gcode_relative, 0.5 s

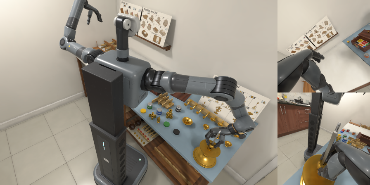R 155 -584 147, -37 -1 -93, 5 100 -3, 23, tips 17 26 123, 25 66 125, 6 65 124, -14 43 56. L 399 548 586, 1 0 -100, -98 20 -1, 96, tips 17 13 122, 29 -106 123, 6 -107 125, -18 -107 121. Base. Camera -556 -464 966, 67 39 -63, 54 -84 5

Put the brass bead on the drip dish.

T1 G91 G1 X-0.4 Y0.8 Z-14.4 A0.0 B0.0 C0.0 S8.4
